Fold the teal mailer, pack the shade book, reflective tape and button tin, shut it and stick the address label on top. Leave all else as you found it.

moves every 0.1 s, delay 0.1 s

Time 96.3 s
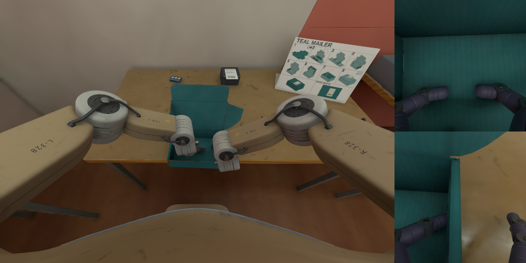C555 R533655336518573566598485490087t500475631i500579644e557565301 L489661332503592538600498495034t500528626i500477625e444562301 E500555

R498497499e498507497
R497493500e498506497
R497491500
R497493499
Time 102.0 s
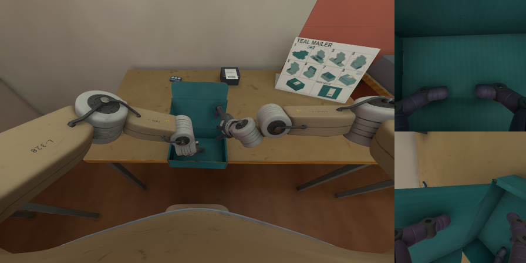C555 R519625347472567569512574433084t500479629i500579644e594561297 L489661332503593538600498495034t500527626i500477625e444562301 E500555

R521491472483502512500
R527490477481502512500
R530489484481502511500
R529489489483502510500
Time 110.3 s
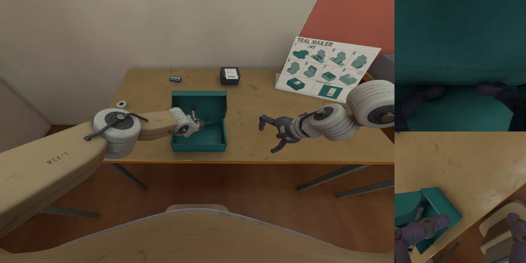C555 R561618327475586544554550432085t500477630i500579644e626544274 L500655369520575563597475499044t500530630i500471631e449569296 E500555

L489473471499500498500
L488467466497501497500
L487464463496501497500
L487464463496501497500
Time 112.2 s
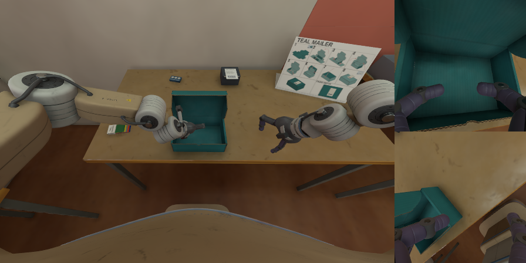C555 R561617327475586544554550432085t500477630i500579644e627544274 L492631344527577558595468499044t500531630i500471631e421553305 E500555

Lt500525516i500474516
Lt500533514i500463514
Lt500531507i500468507
Lt500519500i500480500
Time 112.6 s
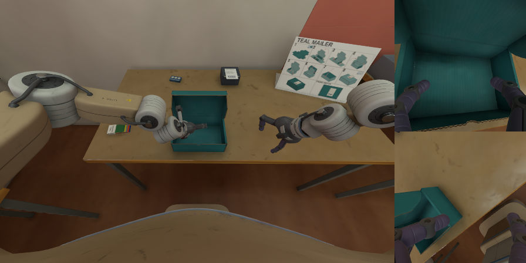C555 R561617327475586544554550432085t500477630i500579644e627544274 L492631344527577558595468499105t500560647i500439647e421553305 E500555

Lt500510499i500492499
hold
hold
L487484497495495495500t500489500i500511500
L475467496490490489500t500488500i500513500
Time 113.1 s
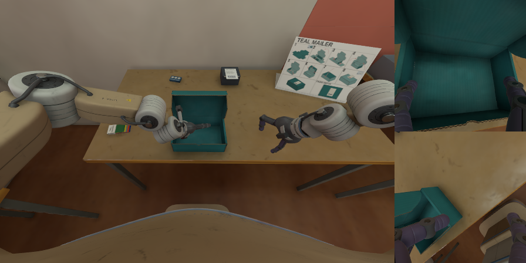C555 R561617327475586544554550432085t500477630i500579644e627544274 L492631344527577558595468499126t500575646i500426646e421553305 E500555

R498498499 L464454495486486484500t500489500i500511500
L460449494485484482500t500493499i500511499
L457448494484483482500t500494500i500512500
L456452493483482482500t500495500i500512500
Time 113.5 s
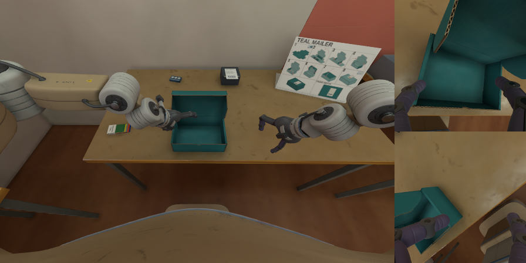C555 R561617327475586544554550432085t500477630i500579644e627544274 L481618343532580551587453518106t500562647i500439647e403544302 E500555

L449468492482480485500t500494500i500511500
L442487491481479489500t500493500i500505500
L438507491481478493500t500492500i500504500
L439521490483479496500t500492500e472503475
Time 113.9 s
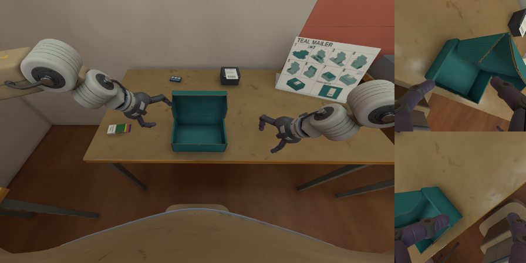C555 R561617327475586544554550432085t500477630i500579644e627544274 L462603340538582542565444550085t500554646i500453646e383538292 E500555

L440527490483480498500t500496500i500515499
L441527491484480499500t500500499i500501500
L442528491484480499500t500499500
L442528490484480499500
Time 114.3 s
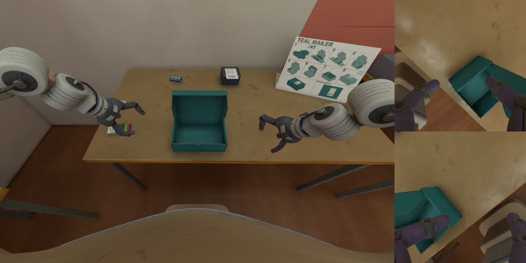C555 R562617327475586544554550432085t500477630i500579644e627544274 L438611336533589531543457579069t500546646i500461646e372540281 E500555

L441528490484481499500t500498500
L442527491485481499500
L442528491484480499500
L444527491485480499500
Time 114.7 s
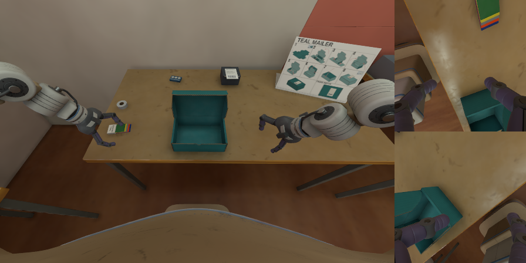C555 R562617327475586544554550432085t500477630i500579644e627544274 L411625332527595517514479597073t500545646i500456647e367543275 E500555

L451523492487483500500
L461518494490487500500
L479509496494493500500
L492502498498497501500
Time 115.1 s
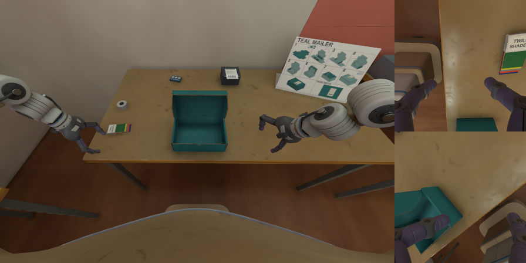C555 R562617327475586544554550432085t500477630i500579644e628544274 L392634329526596506492496600073t500545646i500456647e368546276 E500555

hold
L501498499
hold
hold
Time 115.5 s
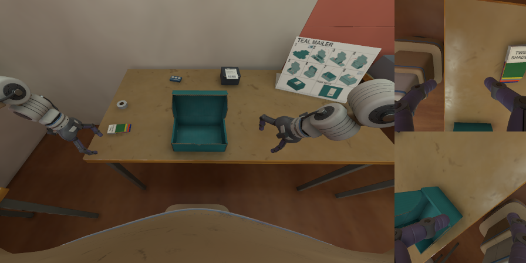C555 R562617327475586544554550432085t500477630i500579644e627544274 L388636329526597504487500599073t500545646i500456647e368547276 E500555

L502499500
hold
hold
hold
B502500500
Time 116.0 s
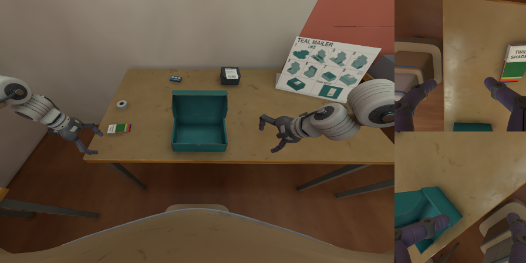C555 R562617327475586544554550432085t500477630i500579644e627544274 L388636329526597504487500599073t500545646i500456647e369547277 E500555

L501498499 B509499500
B518498500
B527498499
B533497499
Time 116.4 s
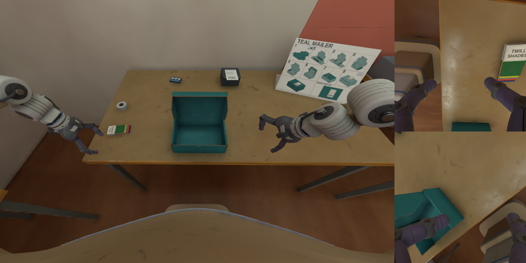C555 R562617328475586544554550432085t500477630i500579644e627544276 L388636330526597504487499599073t500545646i500456647e369547278 E500555

B539496499
B541496499
B541497499
B538497499
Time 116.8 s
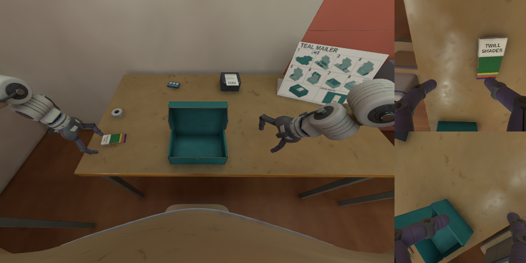C555 R562617327475586544554550432085t500477630i500579644e628544276 L388636330526597504487500599073t500545646i500456647e369547279 E500555

B532497499
B525497500
B516498500
hold
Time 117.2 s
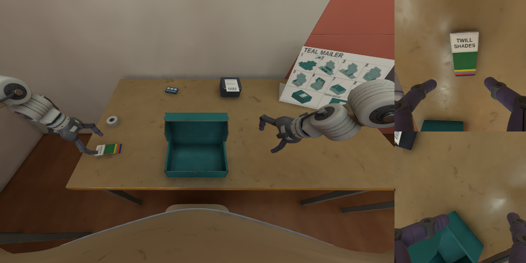C555 R562617326475586544554550432085t500477630i500579644e628544273 L388636329526597504487500599073t500545646i500456647e368547275 E500555

hold
hold
hold
hold
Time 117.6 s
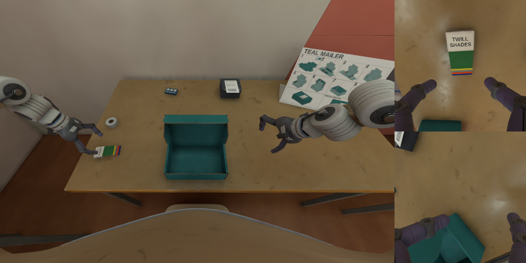C555 R562617327475586544554550432085t500477630i500579644e628544274 L388636329526597504487499599073t500545646i500456647e368547277 E500555

L500499503500501500500
L499498504500502500500
hold
hold
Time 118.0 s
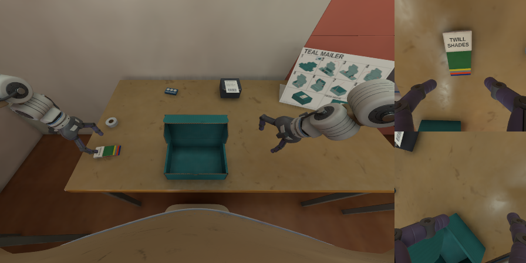C555 R562617327475586544554550432085t500477630i500579644e627544274 L388636330526597503489500599073t500545646i500456647e370547278 E500555

hold
L498512497t500496500i500505500
L496524495t500487499i500519498
L495530494500499500500t500494500i500508500
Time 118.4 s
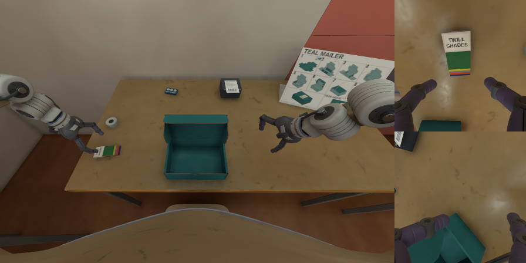C555 R562617327475586544554550432085t500477630i500579644e627544274 L388636331526597503489500599072t500545646i500456647e370548278 E500555

L496529494t500501500i500497500
L498526496
L499521498t500504500
L500516499
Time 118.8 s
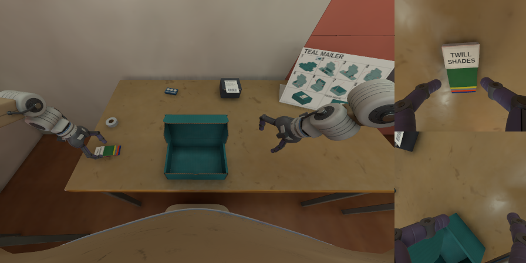C555 R562617327475586544554550432085t500477630i500579644e627544274 L386649329526596503488500599059t500539646i500463646e373554279 E500555

L501512498
L501506498
hold
hold
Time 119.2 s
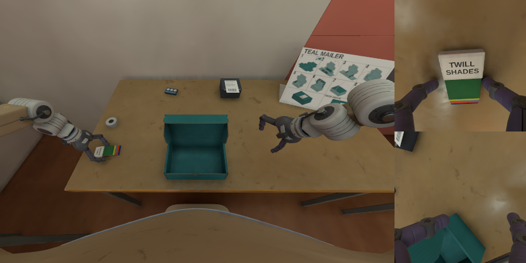C555 R562617327475586544554550432085t500477630i500579644e627544274 L386656328526597503488500599066t500541646i500459646e374557281 E500555

L500499499t500495500i500505500
hold
Lt500495500
Lt500495500i500505500
Lt500495500i500505501
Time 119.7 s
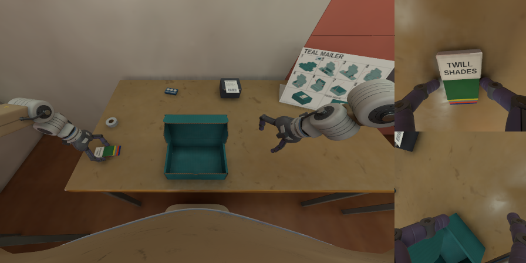C555 R562617327475586544554550432085t500477630i500579644e627544274 L386656329526597503488500599060t500538646i500461646e374557281 E500555

Lt500495500
Lt500495500i500505500
Lt500499500i500501500
Lt500495499i500509499
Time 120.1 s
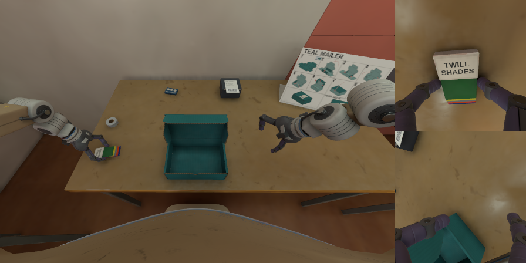C555 R562617327475586544554550432085t500477630i500579644e627544274 L386656329526597503488500599052t500533646i500464646e374557281 E500555

Lt500490498i500517497
Lt500487497i500522496
hold
Lt500486497i500521496
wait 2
L501490499
L501478499500500500500
L500464500
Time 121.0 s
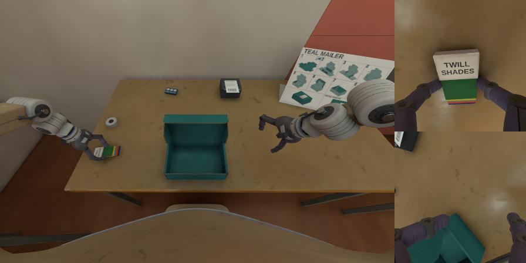C555 R562617327475586544554550432085t500477630i500579644e627544274 L386653329526597503488500599051t500532646i500465646e374557280 E500555

L503457497500499500500
L519458490499493500500
L536464481499485500500
L549474475498479500500
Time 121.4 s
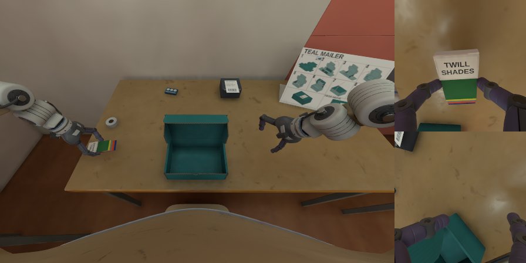C555 R562617327475586544554550432085t500477630i500579644e627544274 L389639327525597504484500599051t500532646i500465646e368549275 E500555

L556484471498476499500
L561488470498474499500
L561489470498475499500e505501509
L561489470498475499500
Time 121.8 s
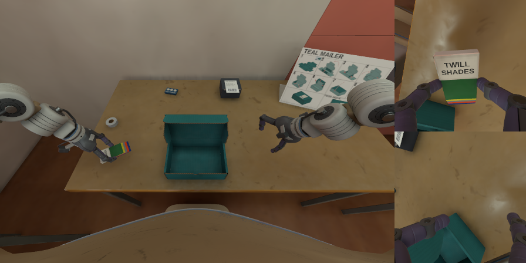C555 R562617327475586544554550432085t500477630i500579644e627544274 L410632317522597511453501588051t500532646i500465646e364548269 E500555

L562489470498474498500
L562489472498474498500e536497546
L563491476498474498500e554484559
L564493484498474498500e573473563
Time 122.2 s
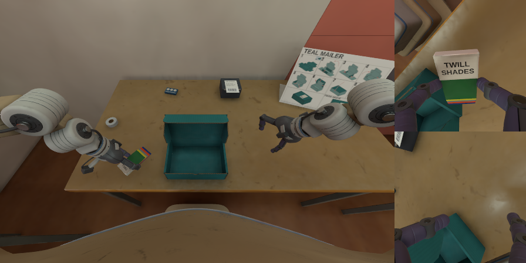C555 R562617327475586544554550432085t500477630i500579644e627544274 L438627304518597517422504563051t500532646i500465646e373548281 E500555

L566497492498473498500e589468558
L565499501499473498500e594475541
L565501505500474497500e590482524
L563502507500475497500e580493512
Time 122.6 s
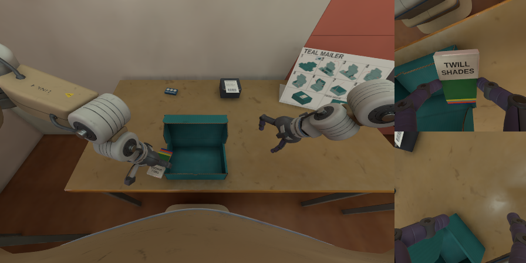C555 R561617327475586544554550432085t500477630i500579644e627544274 L465627302513597522405506529051t500532646i500465646e407538304 E500555

L558503510500478497500e564507502
L539506516501485499500e539513499
L519511522501492501500
L505516522501497503500
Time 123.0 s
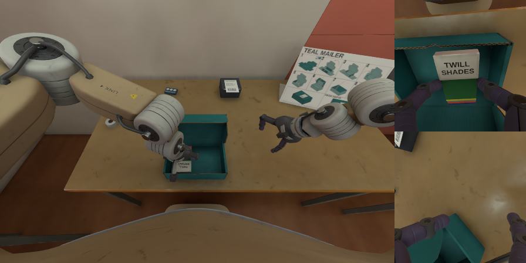C555 R561617327475586544554550432085t500477630i500579644e626544274 L485629308508596525400508503051t500532646i500465646e434538306 E500555

L501522517500499504500
L500525510500499504500
L500526504501500503500
L499527501501500502500
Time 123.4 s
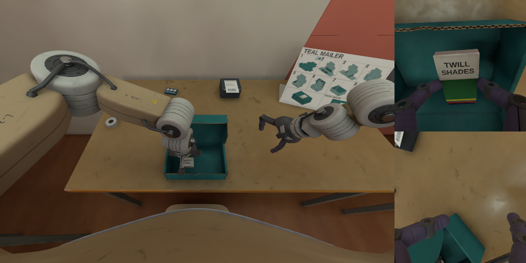C555 R561617327475586544554550432085t500477630i500579644e626544274 L486639315502597525400501500051t500532646i500465646e439544305 E500555

L498526501
L498525501
L499522501
L499517500500500500500
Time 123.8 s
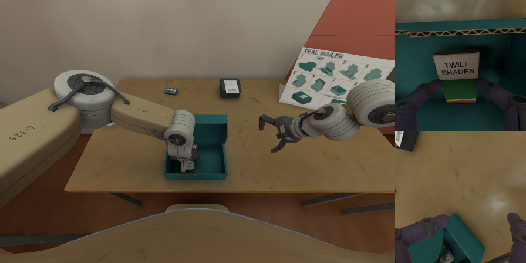C555 R561617327475586544554550432085t500477630i500579644e626544274 L486649316500597526400500500051t500532646i500465646e441552304 E500555

L499511499
L499505498
hold
L499499499
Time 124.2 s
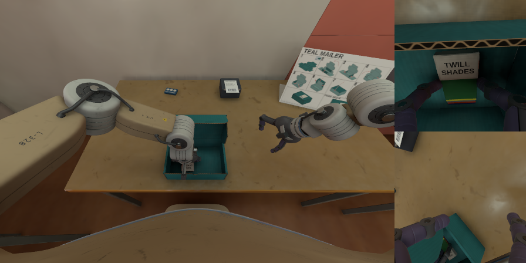C555 R561617327475586544554550432085t500477630i500579644e626544274 L486655316500597526400500500051t500532646i500465646e442556303 E500555

hold
Lt500489498i500516497
Lt500496499i500506499
Lt500501500i500499500
Lt500503500i500497500
Lt500505500i500495500
Lt500507500i500494500
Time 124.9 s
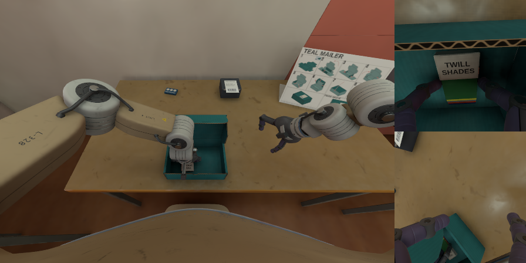C555 R561617327475586544554550432085t500477630i500579644e627544274 L486655316500597526400500500055t500535646i500464646e442556303 E500555

Lt500505500i500494500
Li500494500
L499497499
L499485498
